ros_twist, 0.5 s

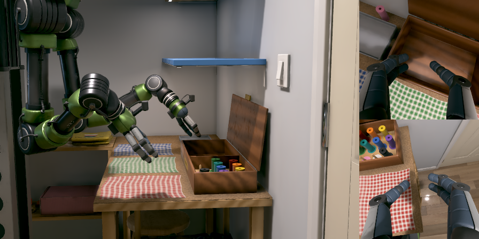R 394 -359 145, 61 -4 -79, -8 -100 -1, 38, tips 0 -29 146, 12 27 146, -12 27 147. L 571 145 114, 56 17 -81, 29 -96 0, 43, tips 0 31 145, 12 -30 147, -12 -30 147. Base. Camera 383 -1587 410, 7 99 -14, 100 -8 -1

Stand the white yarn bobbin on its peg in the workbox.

right_twist: {linear: {x: 0.000, y: 0.000, z: 0.000}, angular: {x: 0.00, y: 0.00, z: 0.00}}
right_gripper: {position: 0.038}
right_thumb: {thumb_x: 0.000, thumb_y: 0.000, thumb_z: 0.000}
right_index: {index_x: 0.000, index_y: 0.000, index_z: 0.000}
right_middle: {middle_x: 0.000, middle_y: 0.000, middle_z: 0.000}
left_twist: {linear: {x: 0.016, y: 0.194, z: -0.002}, angular: {x: -0.02, y: 0.02, z: 0.17}}
left_gripper: {position: 0.043}
left_thumb: {thumb_x: 0.000, thumb_y: 0.000, thumb_z: 0.000}
left_index: {index_x: 0.000, index_y: 0.000, index_z: 0.000}
left_middle: {middle_x: 0.000, middle_y: 0.000, middle_z: 0.000}
cmd_vel: {linear: {x: 0.000, y: 0.000}, angular: {z: 0.000}}
